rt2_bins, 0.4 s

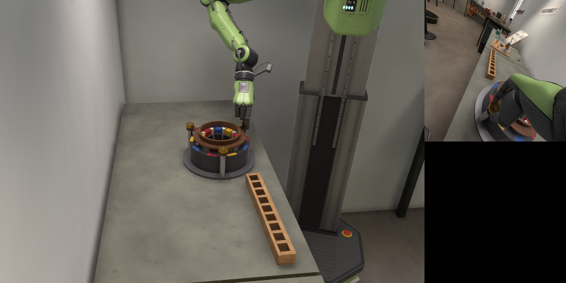R 266 -295 109, 0 4 -100, 100 8 1, 9, tips 10 32 124, 18 66 125, 6 45 63, -10 43 55. Base. Camera 1453 -149 725, -84 -19 -50, -23 97 2

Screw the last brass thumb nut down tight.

0 128 128 128 128 128 128 255 130 126 130 129 131 130 128 128 128 128 128 128 128 128 128
